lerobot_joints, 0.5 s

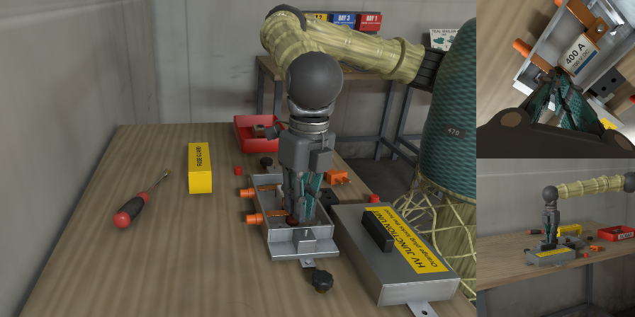R joints 106 15 79 85 -74 -85 -26, 782 105 58, 0 0 -100, -100 -5 0, 10. Torso joints 494. Base. Camera 1115 524 409, -40 -80 -44, -90 43 2
{"j1.pos": 105.7, "j2.pos": 15.1, "j3.pos": 78.8, "j4.pos": 84.6, "j5.pos": -74.0, "j6.pos": -84.7, "j7.pos": -26.0, "grip.pos": 9, "t1.pos": 493.8, "forward.pos": 0.0, "left.pos": 0.0, "turn_left.pos": 0.0}

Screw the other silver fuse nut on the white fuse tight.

{"j1.pos": 106.8, "j2.pos": 14.7, "j3.pos": 77.2, "j4.pos": 83.6, "j5.pos": -72.6, "j6.pos": -83.2, "j7.pos": -5.3, "grip.pos": 0, "t1.pos": 492.9, "forward.pos": 0.0, "left.pos": 0.0, "turn_left.pos": 0.1}
